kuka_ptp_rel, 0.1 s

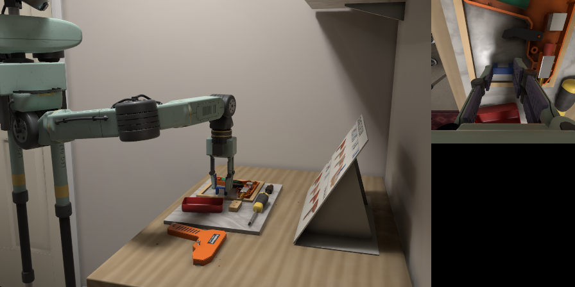R joints 2 98 -90 99 -82 89 -11, 575 384 48, 0 0 -100, 95 30 0, 34. Torso joints 609. Camera 1294 -687 449, -56 80 -21, 82 57 0

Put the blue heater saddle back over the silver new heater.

PTP_REL {A1 0.03, A2 0.93, A3 0.98, A4 -0.21, A5 1.05, A6 0.83, A7 -0.12}
GRIP(0.8)
